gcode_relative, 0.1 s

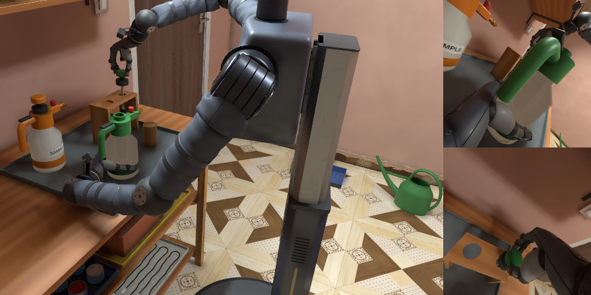R 593 -327 1073, 3 -1 -100, 95 -31 4, 32, tips 15 22 124, 23 68 125, 5 68 125, -10 40 60, -21 40 55. L 471 -60 877, -62 -76 -20, -75 65 -15, 95, tips 15 3 125, 21 -112 119, 4 -102 127, -13 -103 123, -28 -105 101. Base. Camera -32 962 1558, 16 -86 -49, -97 -21 6

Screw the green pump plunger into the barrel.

T1 G91 G1 X-1.8 Y-0.1 Z9.0 A0.2 B-0.4 C0.0 S16.6
T1 M100 (ring) 0.1 1.0 -1.4
T2 G91 G1 X0.0 Y0.0 Z0.0 A0.0 B0.0 C0.0 S79.7
